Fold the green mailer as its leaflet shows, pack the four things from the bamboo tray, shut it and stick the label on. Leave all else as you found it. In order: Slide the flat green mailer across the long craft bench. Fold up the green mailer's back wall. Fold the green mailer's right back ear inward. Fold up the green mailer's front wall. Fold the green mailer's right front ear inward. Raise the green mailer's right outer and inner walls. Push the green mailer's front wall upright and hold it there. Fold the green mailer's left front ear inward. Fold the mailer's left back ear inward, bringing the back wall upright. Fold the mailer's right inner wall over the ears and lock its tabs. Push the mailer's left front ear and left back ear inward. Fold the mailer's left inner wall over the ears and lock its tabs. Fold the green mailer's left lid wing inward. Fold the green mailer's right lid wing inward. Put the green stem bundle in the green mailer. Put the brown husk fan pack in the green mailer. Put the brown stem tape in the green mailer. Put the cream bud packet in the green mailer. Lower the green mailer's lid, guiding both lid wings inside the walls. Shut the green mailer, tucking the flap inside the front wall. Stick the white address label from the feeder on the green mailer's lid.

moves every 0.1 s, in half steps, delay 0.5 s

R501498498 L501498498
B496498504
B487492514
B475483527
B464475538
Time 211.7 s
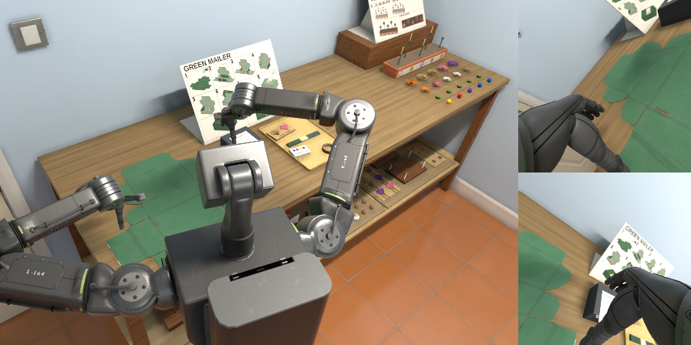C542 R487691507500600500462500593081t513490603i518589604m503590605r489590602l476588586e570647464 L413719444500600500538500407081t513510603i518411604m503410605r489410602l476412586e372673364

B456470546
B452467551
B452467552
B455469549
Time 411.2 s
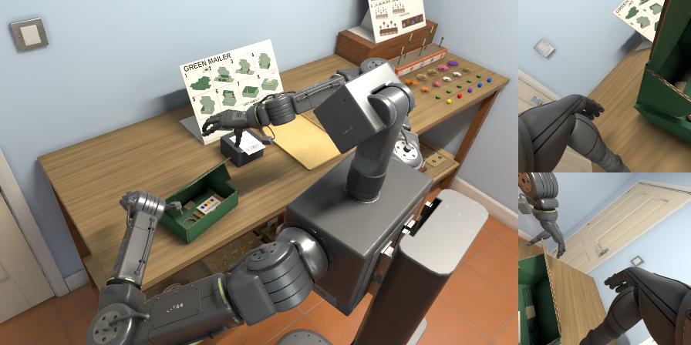C542 R480678480462590519408461501081t512489603i518588605m503590605r489590602l476588586e583637505 L429715441490599513547516413081t513511603i517411604m503411605r490410603l477415587e448680340

L504498529494546500500
L505498532496548501500
R504498499500500500500 L507498532496548501500
L507498532496548501500
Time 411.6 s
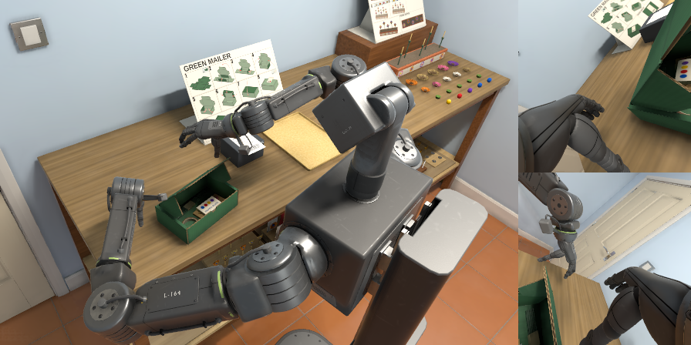C542 R465679465466592518406465501081t512489603i518588605m503590605r490590602l476588586e562636501 L427715445499600501525501403081t513511603i517411604m503411605r490410603l477415587e446677350

L507500532495546502500
L508500531495544502500
L507500522496532501500
hold
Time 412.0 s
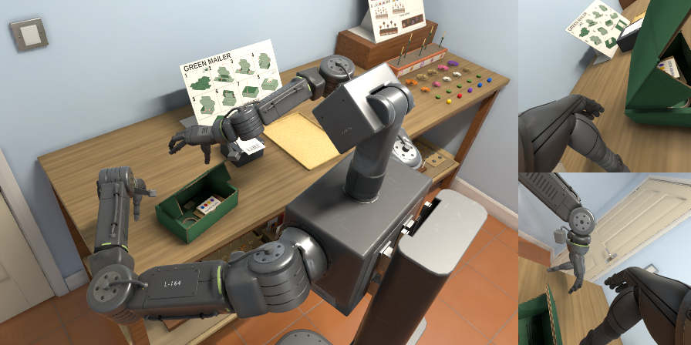C542 R463679463465592518407465501081t512489603i518588605m503590605r490590602l476588586e560636500 L428715450500600496497496400081t513511603i517411604m503411605r490410603l477415587e446676359

hold
hold
hold
hold
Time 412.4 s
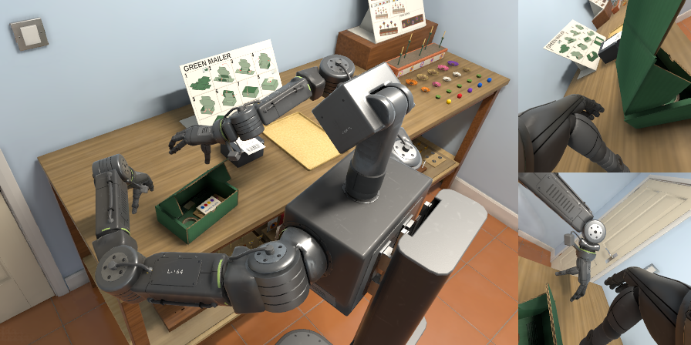C542 R463679462466592518406465501081t512489603i518588605m503590605r490590602l476588586e560635500 L429715456498600494471493405081t513511603i517411604m503411605r490410603l477415587e447675369

hold
hold
hold
hold
hold
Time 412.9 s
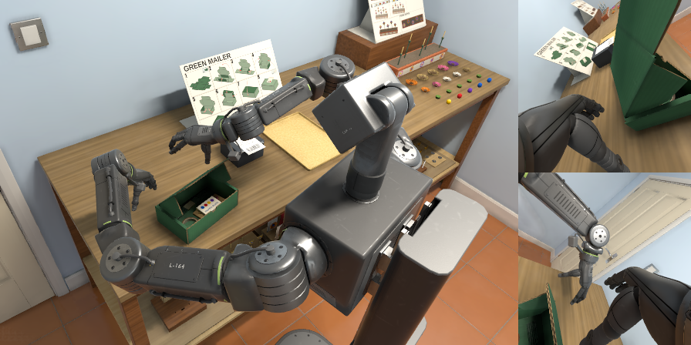C542 R463679462466592518406465501081t512489603i518588605m503590605r490590602l476588586e560635500 L429715457498600493466493406081t513511603i517411604m503411605r490410603l477415587e447675370

hold
R500504500
R493524506
R488546510 L506498502
R491556507500502500500 L520504516497504501500
R502554501499504502500 L538512531494506504500
R519552488501508503500 L551516540492508505500
R534554478502510505500e497540503 L558516545492510505500
R543558469502512505500t501500500 L555516542492510504500
R546558468502514505500 L550518538492508504500
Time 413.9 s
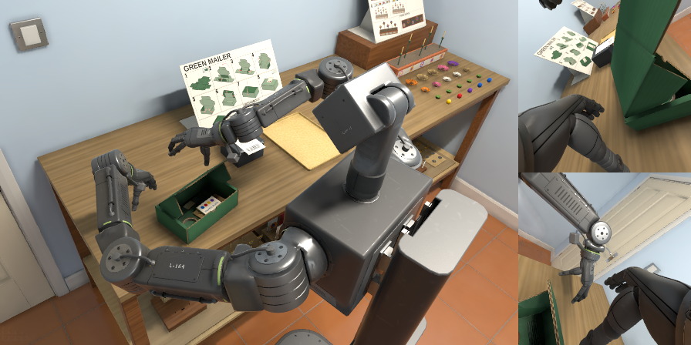C542 R462684464466592518406465501081t512489603i518588605m503590605r490590602l476588586e559640500 L429715457498600493466493406081t513511603i517411604m503411605r490410603l477415587e447675371

R532540476 L540522523495506502500
R518526485t502499500 L530528511
R514528486503496503500 L519526501
R518544481503488503500 L510522497
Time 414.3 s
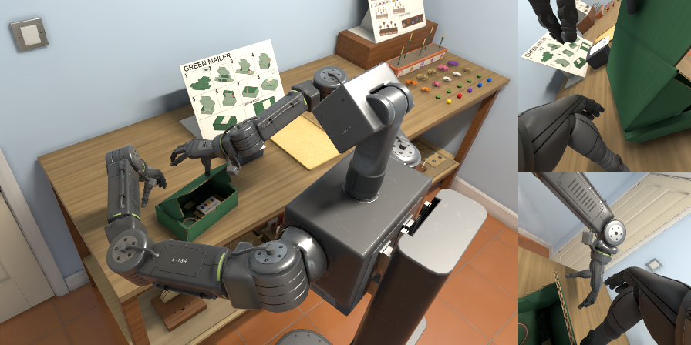C542 R465693462465591520407463505081t512490603i518588605m503590605r490590602l476588586e558647501 L437718464495599488462487408081t513511603i517411604m503411605r490410603l477415587e450675379

R521556478504484506500 L503520497
R523564479502486505500t503499499e512544502 L503518499
R520568482502490505500 L503512499
R518568485502496505500
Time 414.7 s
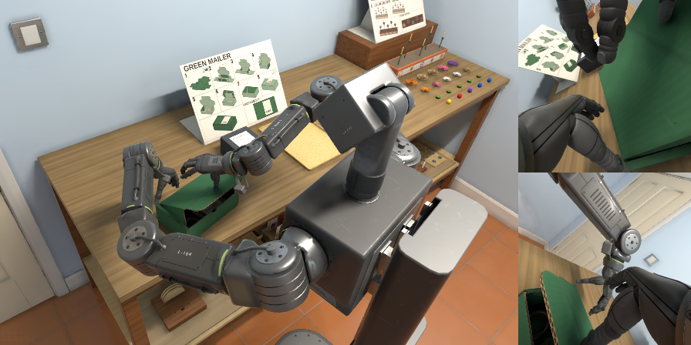C542 R470700458464591523408462510081t512490603i518588605m503590605r490590602l476588586e557652500 L443722468493599486459484410081t513511603i517411604m503411605r490410603l477415587e452677382

R517564487502502511500t504498499 Lt501497501
R519558490504508518500t504499500 L499504497
R522552491503514527500t502501501e513578483 Lt501496502
R524552492505516534500t503501501 Lt501495502
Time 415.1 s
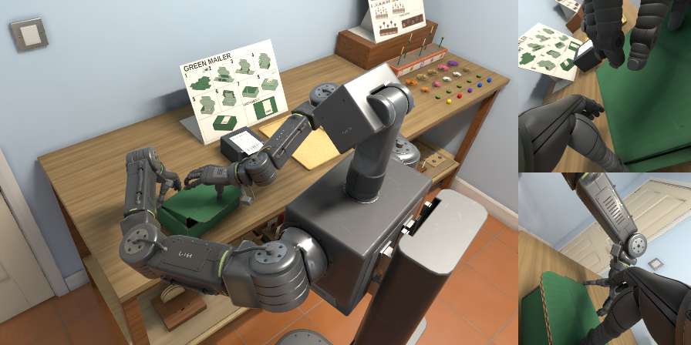C542 R472708455461589522409459502081t512491603i518588605m503590605r490590602l476588586e559658501 L444725468493599486459484410081t512512603i517411604m503411605r490410603l477415587e453678382

R520556492507512534500t504500500e524592475
R515556493508508531500e531592473 Lt502495502
R510542497507504522500e525566477 Le498496499
R504524499
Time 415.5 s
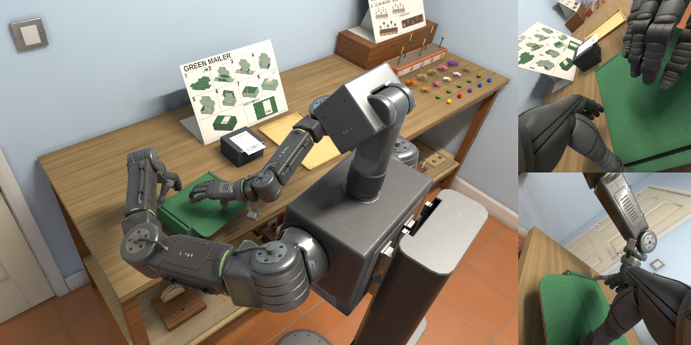C542 R475719453454586524412453502081t512493603i518588605m503590605r490590602l476588586e561671499 L444726468493599485459484410081t512513602i517411604m503411605r490410603l477415587e453678383

Rt500501500 Lt502494502
Rt498498500
Rt497496500 Lt501493502
Lt501493502
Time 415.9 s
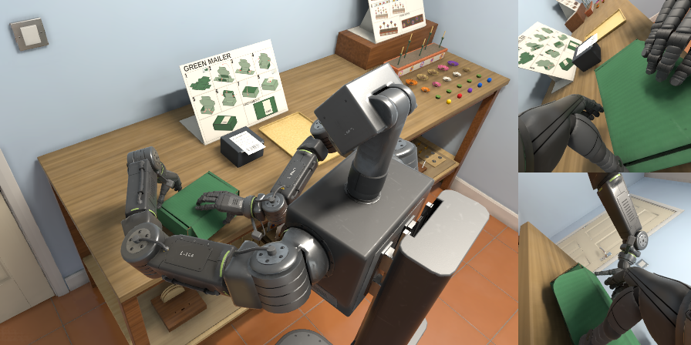C542 R479727452442576530422438506081t515493603i518588605m503590605r490590602l476588586e565685495 L444726468493599485459483410081t512512603i517411604m503411605r490410603l477415587e453678383

Rt498499500 Lt501492502
hold
hold
Rt499502500 Lt501492503
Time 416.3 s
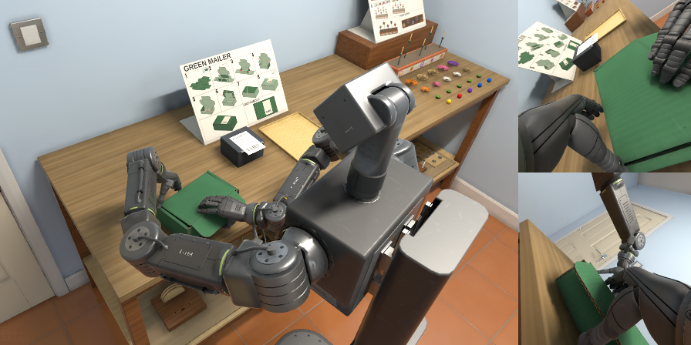C542 R479729452439573531424435505081t514489603i518589604m504590605r490590602l476588586e566686495 L444726468493599485459483410081t513512603i517411604m503411605r490410603l477415587e453677383

Ri499500500
R500498500t499501500
R503486499500498500500e511502504 Lt501491503
R503470499t499500500e519504505
R498458506500498500500i501500500
R487452512t500499500
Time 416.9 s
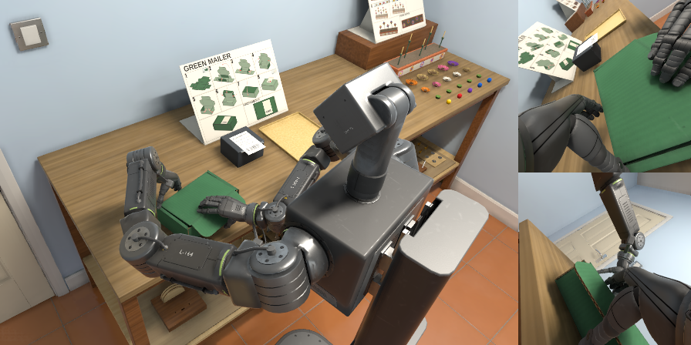C542 R479729452439573531424435505081t513489603i518589604m503590605r490590602l476588586e566686495 L444726468493599485459483410081t513512603i517411604m503411605r490410603l477414587e453677383

R478452520501502498500t501499500 Lt501491503
R472456524499508497500
R466464530496518492500
R462474535491526488500 Lt501491503
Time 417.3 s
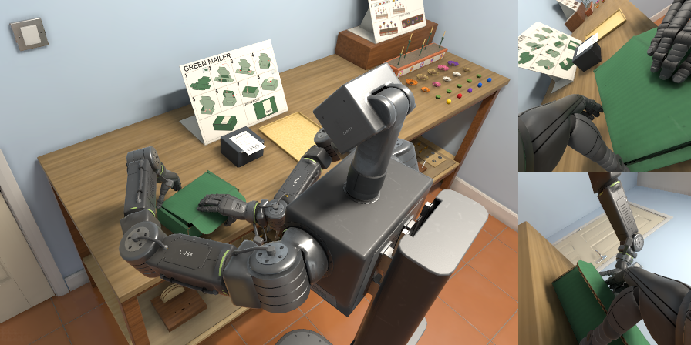C542 R479726452439573531424435504081t512490603i517590604m503590605r490590602l476588586e567687495 L444725468493599485459483410081t513512603i517411604m503411605r490410603l477414587e453677383

R460486539488528481500t500501500e456480492
R463496537484526475500t500506502i499500500m500496500r500497500l500498501
R471502528484516475500t500512503i500496501m500497501r500493500l500495503 Lt502491503
R480512520482506472500t500525503i500487503m500494501
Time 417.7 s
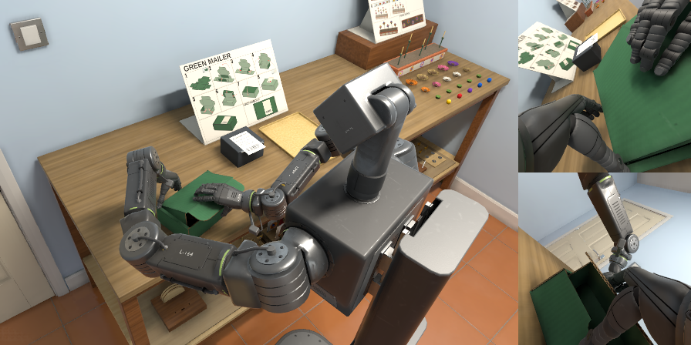C542 R475718456442574533423436508081t513489603i518588605m503590605r490590602l476588586e566683497 L444725468493599485459483410081t513511603i517411604m503411605r490410603l476413587e453677383

R484520513482500472500t501537500i500480504m500492501 Lt507492503
R487526512483496470500 Lt509492503
R488532510482496468500t501509500i500486504m500496501 Lt511493503i508503502
R488538509481494465500t500490501i501490503m501498500 Lt512493502i509504502
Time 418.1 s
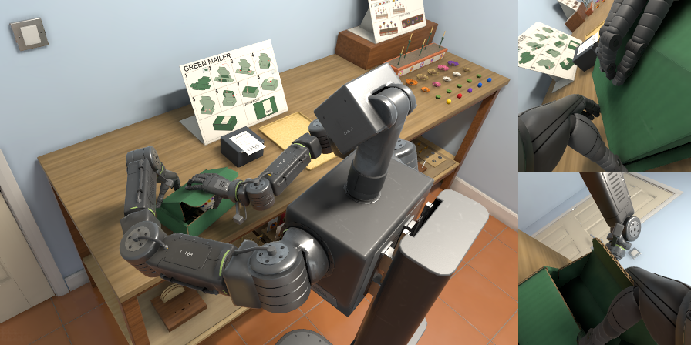C542 R469716462456583533419447524081t513494605i517590604m504587605r490587602l476586587e560679496 L443725468492599485460483410081t508510603i513409603m503411605r490410603l476413586e453677383

R488540509479494465500t500482501i502491503m501498500e483476500 Lt514493502i511506503
R489542507478494462500t500483500i503492503m502498501 Lt515494502i513507503
R491540507478496462500t500487500i503493503m502499501 Lt517494502i514508504
R491542507478496462500t501493500i503492503m501497501 Lt518495502i516509504m502501500
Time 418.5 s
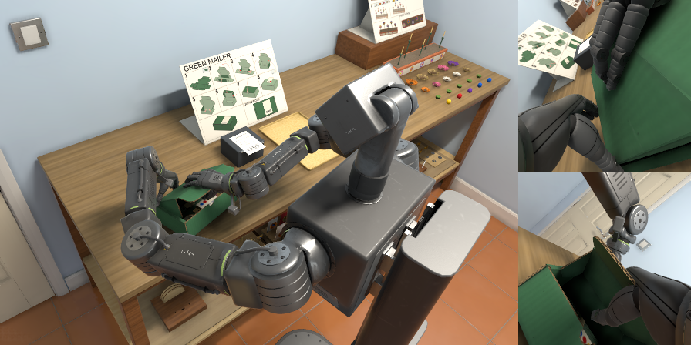C542 R469716462465590526413458526049t513527606i515590604m502587605r490583602l476583588e559676497 L443725468492599485461483410081t506509603i509408602m501410605r490410603l476413586e453677384

R488530509483498470500t502502500i501494502m500497500 Lt517494502i515511504m502501500
R494512504489498483500t500520500i500491502m500495500 Li511511503m501500500
Rt500526499i500489502m500495500 Lt506493502i508511503
R499506502t499519500i500492501m500497500 Lt504493502i507511503
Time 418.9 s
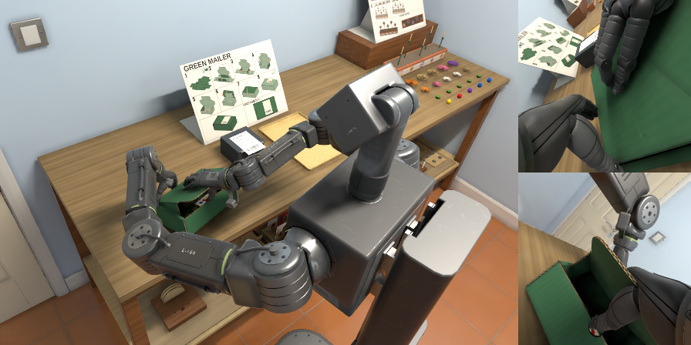C542 R469718461477596516407473526064t511510607i516586605m503587606r489583602l476583588e558673497 L443725468492598484462482409081t508509603i510408602m501409605r490410603l476413586e453677384

Rt498510501i501496501m500500501 Lt502493502i506512503
Rt498503500i501498500m500502500 Lt501493502
Rt498500500i501500500m500503500 Lt500493502
Rt498500501i500501500m500503500 Lt499493502i505511502
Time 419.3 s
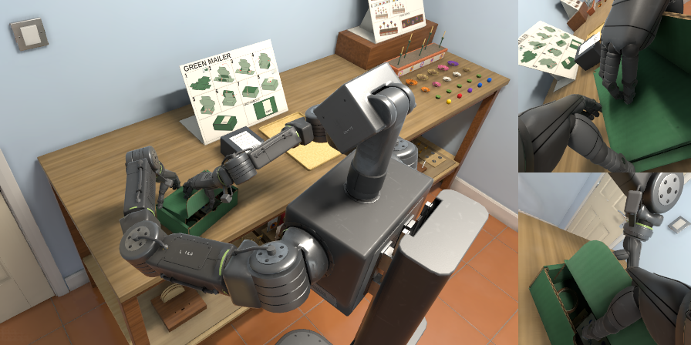C542 R468721462486599509405484527067t515503606i517583606m503584606r489583602l476583588e557672497 L443725468493599486460484410081t520511603i519413604m503410605r490410603l476413586e453677383

Rt497500501i500502500 Lt498493502
Rt497501501i500502500m500502500 Lt497493502i504510502
Rt498511502i500498501m500499500 Lt497492502i503510502
Rt498522502i500492502m500496500 Lt497492502
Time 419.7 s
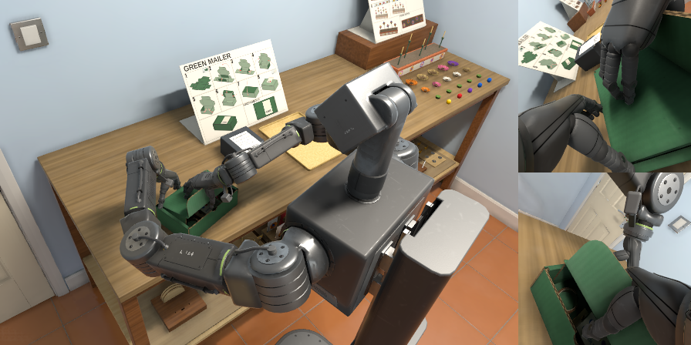C542 R468721462487599509405485527069t515502606i517583606m503584606r489583602l476583588e557671497 L443725468493599486460484410081t519511603i520415605m503410605r490410603l476413586e453677383

Rt499537499i500484502m500492500 Lt496492502
R501496498502496501500t499531500i500487502m500494500r500501500l500501500 Lt496492502i503509502
R509478488507488505500t497510501i500495501m500499500r500503500l500502499 Lt496492502
R514458480508478507500t497489499i501505499m500506500r500505500l500504498 Lt496492502
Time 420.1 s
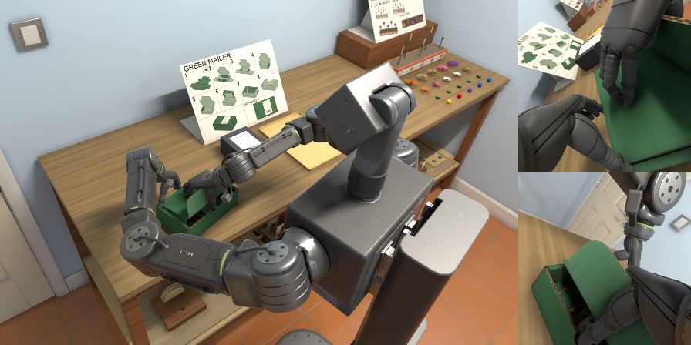C542 R468721462488599508405486527080t515494605i517585606m503587606r489583602l476583588e557671497 L444725468493599486460484410081t517511603i520416605m503410605r490410603l476413586e453677383

R517440472509470510500t498481497i501510498m500509500r500505500l500505497
R517424472510468512500t498480495m500506499r500504500e520452520 Li502507501
R515412478510472512500t499486495e520448520 Lt495491502
R509400486508478514500t500494498e517442517
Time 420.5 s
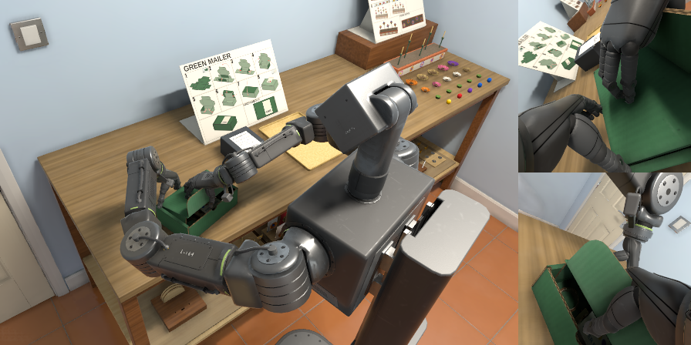C542 R469719461486599510404484525059t515509606i517579607m503581606r489584602l476583588e557671498 L444725468493599486460484410081t514511603i518416605m503410605r490410603l476413586e453677383

R503394492508486514500t500501500 Lt496491502i500501500
R496392501508492514500 Li499500500
R489394507507496511500t500503501
R483404513504498508500 Lt496490502i498500500
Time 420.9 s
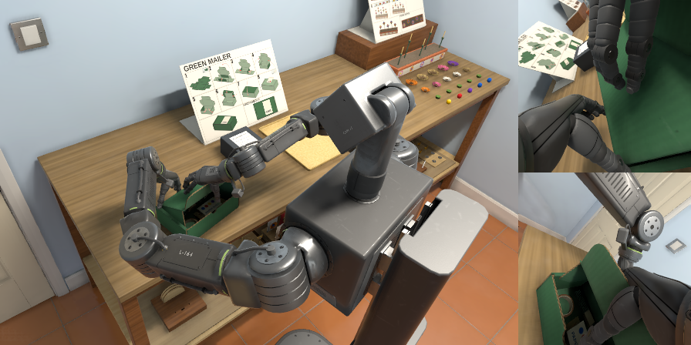C542 R471708457477597512403476507081t512488603i518587605m503589605r489590602l477586587e560664501 L444725468493599485460484410081t513511603i521423607m503410605r490410603l476413586e453677382

R477418517502498505500 Li498499500
R467434526e494462498 Li497494499
R452450538501500503500e489470496 Li498490498
R455466537e484476492 Li499490497
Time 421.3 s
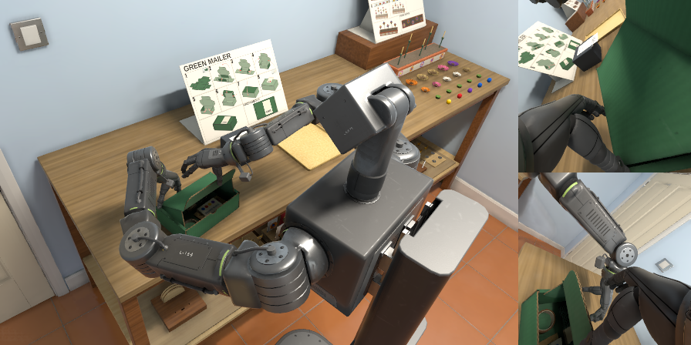C542 R471692457470594515405469500081t512489603i518587605m503589605r489590602l477586587e562657502 L444725468493599485459483410081t513511603i521423607m503410605r490410603l476413586e453678383

R470482525 Lt498491502i500494498
hold
Lt499490502
hold
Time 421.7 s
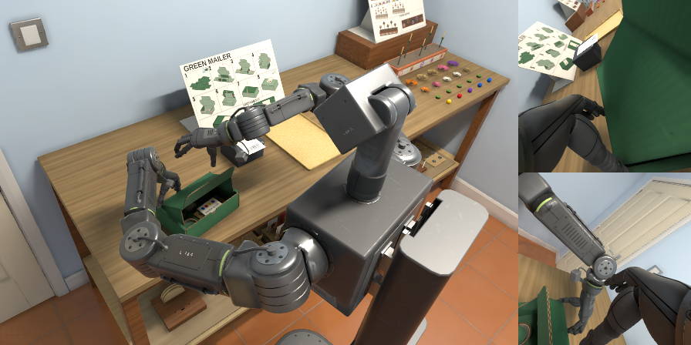C542 R466678460467593516406467498081t512489603i518587605m503589605r489590602l477587586e562650502 L444725468493599485459483410081t512511603i518419606m503410605r490410603l476413586e453677383

Lt499490502
Lt499491502
Lt498492501
Lt498493501
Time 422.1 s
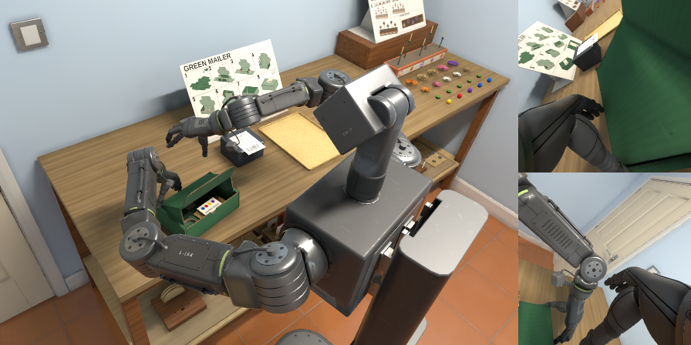C542 R461675464467593516406466499081t512489603i518587605m503589605r489590602l477587586e560646501 L444725468493599485459483410081t512511603i517411604m503410605r490410603l476413586e453678383

R500502500 Lt498495500
Lt497497500
Lt497497500
hold
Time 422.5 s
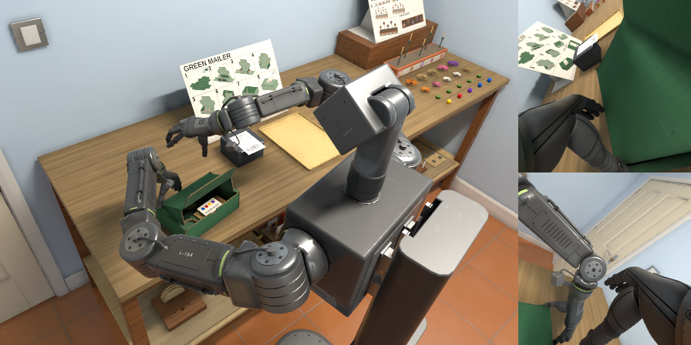C542 R461675464466593516406466499081t512489603i518588605m503589605r489590602l477587586e560646501 L444725468493599485459483410081t513510603i517411604m503410605r490410603l476413586e453678383

hold
hold
hold
hold
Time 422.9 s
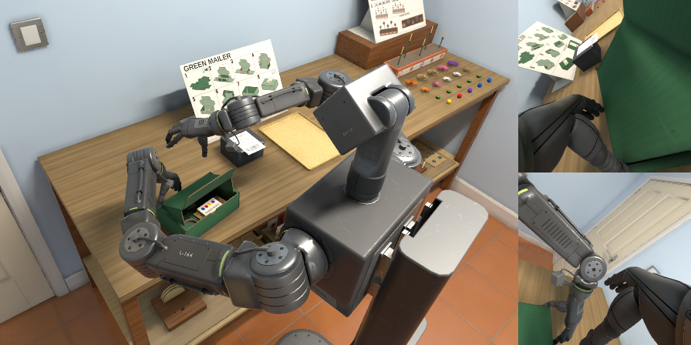C542 R461675464466593516406466499081t512489603i518588605m503589605r489590602l477587586e560647501 L444725468493599485459483410081t513510603i517411604m503410605r490410603l476413586e453678383

hold
hold
hold
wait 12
Lt499496500
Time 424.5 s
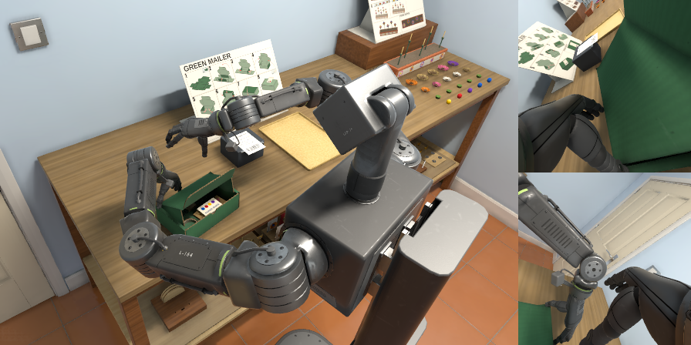C542 R461675464466593516406466499081t512489603i518588605m503589605r489590602l477587586e560647501 L444725468493599485459483410081t512510602i517411604m503410605r490410603l476413586e453678383

hold
Lt499496501
Lt500496501
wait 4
Lt500496501
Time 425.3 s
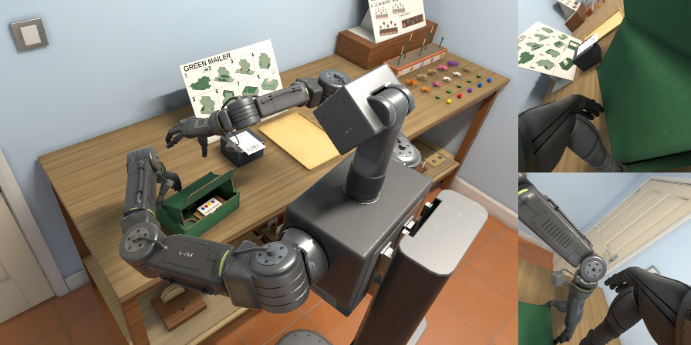C542 R461675464466593516406466499081t512489603i518588605m503589605r489590602l477587586e560647501 L444726468493599485459483410081t512510602i517411604m503410605r490410603l476413586e453678382

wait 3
R502528494500504500500 L503506497501502498500
R503556491500506500500 L504506495501504498500
R505576487500508500500 L505506493501506498500
R507576488502510501500 L505506493503506499500t501496501
R512566485
R518554481501508503500
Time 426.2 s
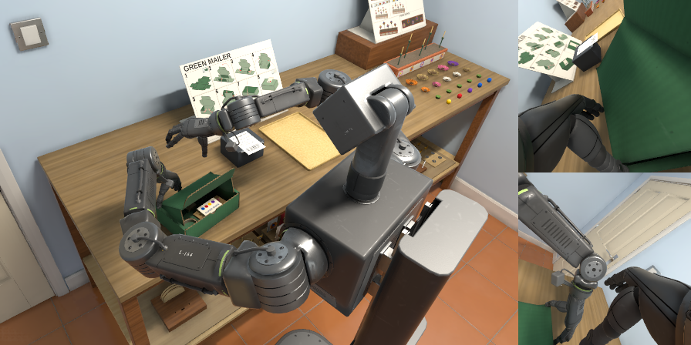C542 R461675464466593516406466499081t512489603i518588605m503589605r489590602l477587586e560647501 L444725468493599485459483410081t512510602i517411604m503410605r490410603l476413586e453678383

R529546474501508503500 Lt502497501
R536544471502510505500e501532496
R540550468504512506500 Lt503497501
R539560470505510508500
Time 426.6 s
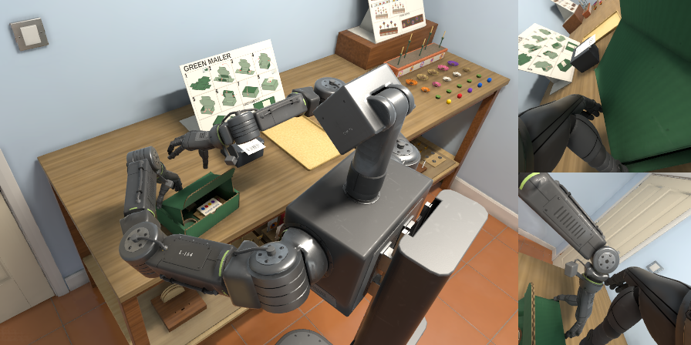C542 R462686463467593518406466503081t512489603i518588605m503589605r489590602l477587586e558653501 L444726467493599485456483412081t511510602i517411604m503410605r490410603l476413586e453678382

R535568468505500508500
R531572469505490508500t502499500
R524568475504488506500e518546496 Lt503497500
R518562481t502498499e513540494
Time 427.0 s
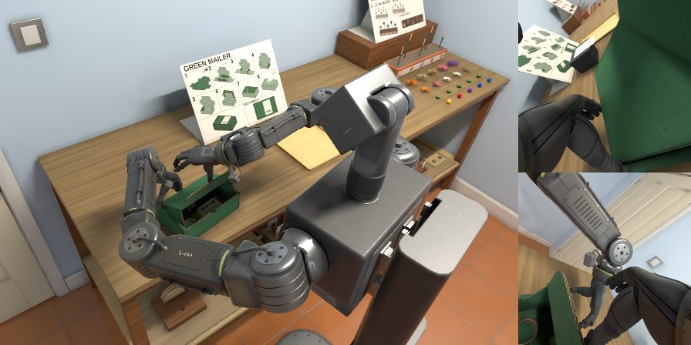C542 R466694459466592520407464507081t512489603i518588605m503589605r489590602l477587586e558660500 L444726467492599485456483412081t511510602i517411604m503410605r490410603l476413586e452678382

R514556486501496504500e511536493 Lt504497501
R512554490502500507500t503496499e509540488
R515552493502506513500e514548486
R517550494504510518500t503496499
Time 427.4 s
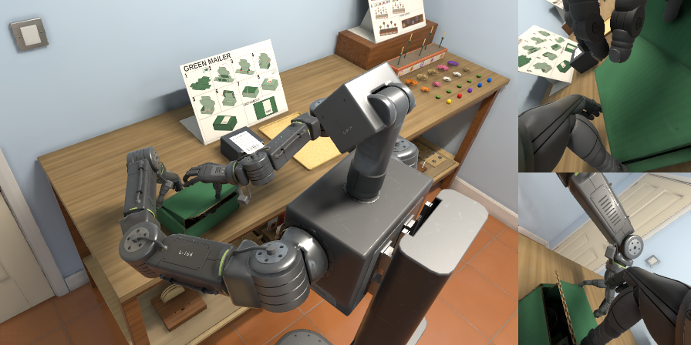C542 R472705454462590524409460507081t511491603i518588605m503589605r489590602l477587586e560669499 L444725467492599485456483412081t512510603i517411604m503410605r490410603l476413586e453677382

R519550494506514525500t503496498
R519548494507514532500e531580469
R517550495508512531500t503499499e538584465
R513548494509506527500t503500500e541578464
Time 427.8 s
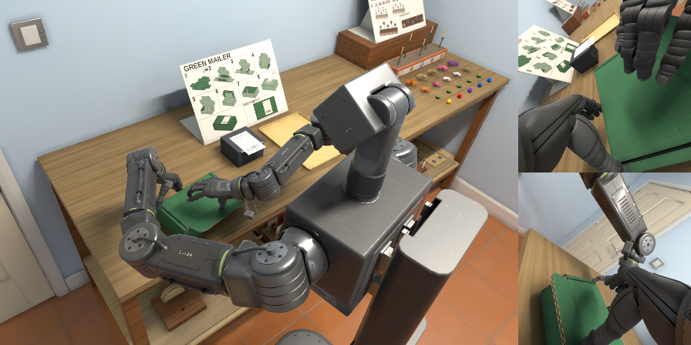C542 R474716452458588524410456504081t512491603i518588605m503589605r489590602l477587586e563677498 L444726467492599485456483412081t512510602i517411604m503410605r490410603l476413586e453678382

R510536497508504518500t501502501e531554473 Lt505497500
Rt500503501
R500506500t499505501 Lt505497501
Rt500504501
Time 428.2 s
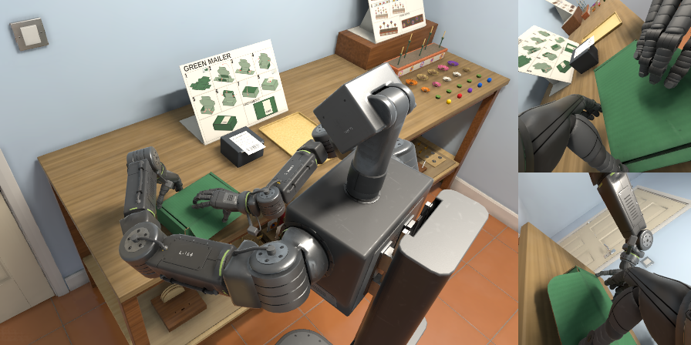C542 R477723451449581529417445508081t513488602i518588605m503589605r489590602l477587586e566686495 L444725467492599485456483412081t512510603i517411604m503410605r490410603l476413586e453678382

Rt499504501
Rt498504501
Rt500504501
Rt498504501
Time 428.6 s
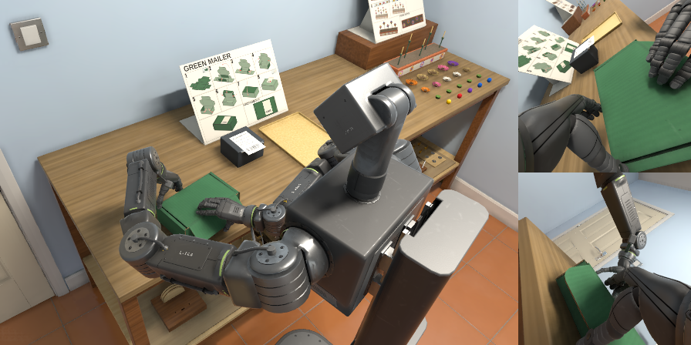C542 R478729450441573534424435508081t516488602i518588605m503589605r489590602l477587586e571696490 L444726467492599485456483412081t513509602i517411604m503410605r490410603l476413586e453678382

Rt500504501
Rt498504501
Rt500504501
Rt501504501
Rt500504501 Li501500500
Ri500502499
Rt499503501
Rt497503501 Li500502500
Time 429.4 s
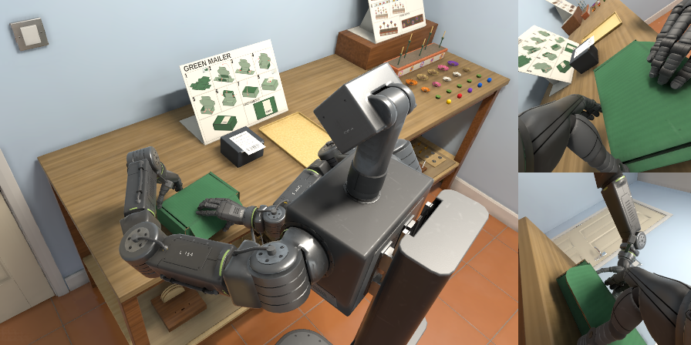C542 R478730450441573534424435508081t516490602i518588605m503589605r489590602l477587586e571697490 L444725467492599485456483412081t513510603i517411604m503410605r490410603l476413586e453678382

Rt500503501i500503499 Li500503501
Rt500503501 Li500504501
Rt499504501 Li501504501
Rt497504501i500501500 Li501505502
Ri500499500 Li501506502
Rt502503501
Rt502503501 Li500506501
Rt501503501
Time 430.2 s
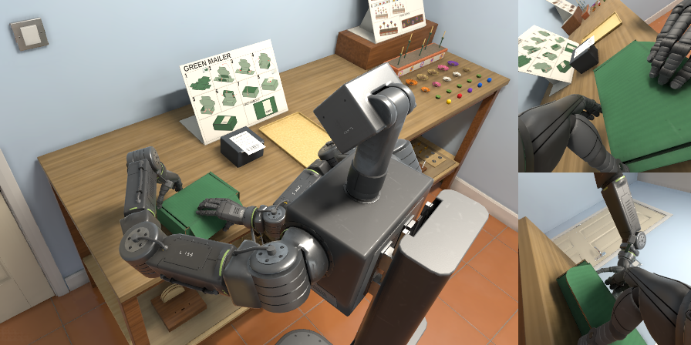C542 R478730450441573534424435508081t515490602i517590604m503589605r489590602l477587586e571697490 L444725467492599485456483412081t513510603i517414604m503410605r490410603l476413586e453677382

Rt499503501 Li501505501
Rt497503501
hold
Rt502503501 Li501504501
Rt502504501
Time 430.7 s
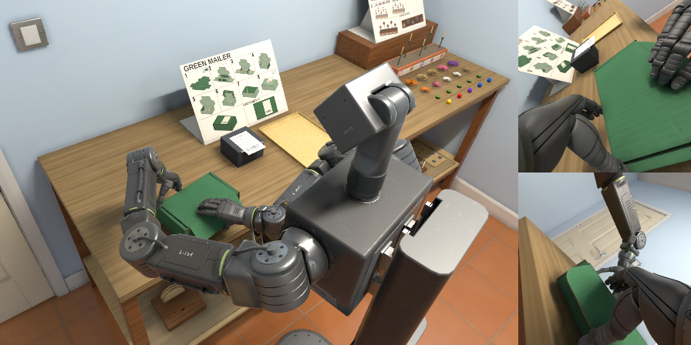C542 R478730450441573534424435508081t515490602i517589604m503589605r489590602l477587586e571697490 L444725467492599485456483412081t513510603i517418606m503410605r490410603l476413586e453678382

hold
Rt499503501 Lt503497501
Rt499503501 Li502504501
Rt497503501
R498496499t501503501
R498486499t500503501e505504498
R496472501500502500500t499504501e508508496 Li502503501
R492462504t497504501e504504499
R488460509
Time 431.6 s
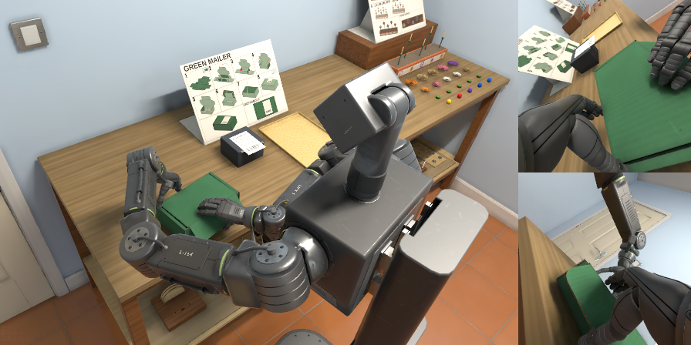C542 R478730450441573534424435508081t515490602i517589604m503589605r489590602l477587586e571697490 L444725467492599485456484412081t513510603i517419606m503410605r490410603l476413586e453678382

R484460513t501505501 Li502503500
R481462517
R478464520500506500500 Li502502500
R477468521499512497500t499503501
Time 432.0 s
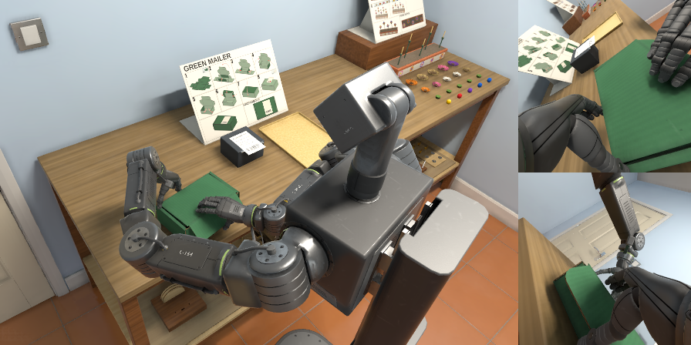C542 R478727450441573534424435509081t516489601i517589604m503589605r489590602l477587586e572697489 L444725467492599485456484412081t513510603i517419606m503410605r490410603l476413586e453677382

R483478517499512497500t496503501e486502493 Li502502501
Rt500502501
Rt500503501
Rt500504501
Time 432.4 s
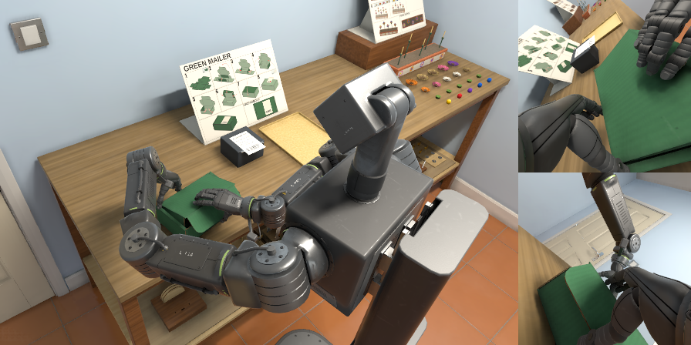C542 R476721452442574534424436509081t516490602i517589604m503589605r489590602l477587586e571696490 L444725467492599485456483412081t513510603i517419606m503410605r490410603l476413586e453678382

hold
R498500499t501503501
Rt500503501
Rt499503501 Lt502497500
